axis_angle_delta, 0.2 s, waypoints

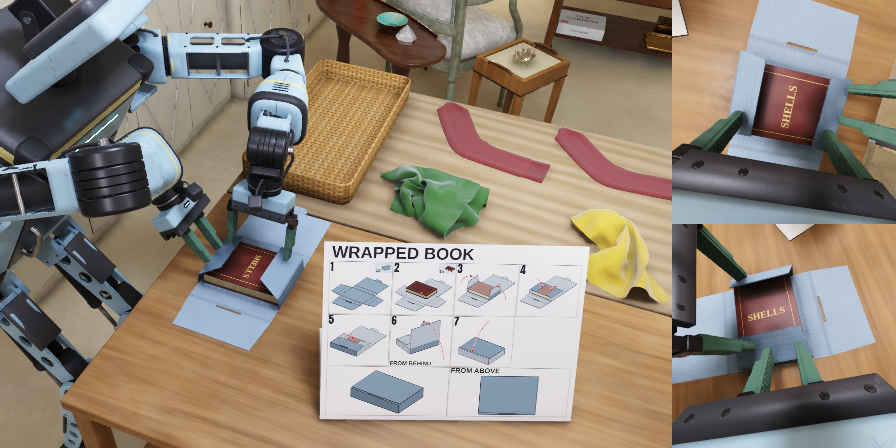R 383 22 63, 57 -1 -82, 0 -100 0, 30. L 465 71 62, -1 -24 -97, -100 1 0, 109. Base. Camera 905 -794 991, -23 71 -67, 94 35 4

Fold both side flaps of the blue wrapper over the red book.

right position: -2.9 0.1 1.6; rotation: -0.03 1.00 0.00 6.3
left position: -0.1 0.0 -1.5; rotation: 1.00 0.06 0.02 1.1; gripper: 11.0
base: 0.0 0.0 0.0
